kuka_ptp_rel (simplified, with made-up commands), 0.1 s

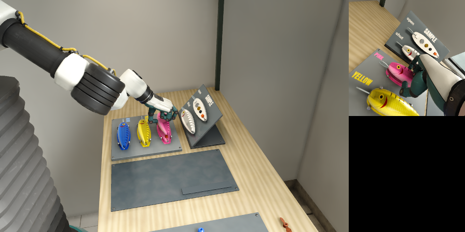R joints -35 58 104 10 -67 105, 265 -565 41, 0 0 -100, 28 -96 0, 24, tips 16 20 107, 16 73 107, 7 44 63, -10 43 56, -22 42 51. Torso joints 430. Base. Camera -644 -690 646, 84 8 -53, 7 -100 -4

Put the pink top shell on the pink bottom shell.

PTP_REL {A1 -0.23, A2 0.42, A3 0.06, A4 0.48, A5 0.11, A6 0.31}
GRIP(8.7)
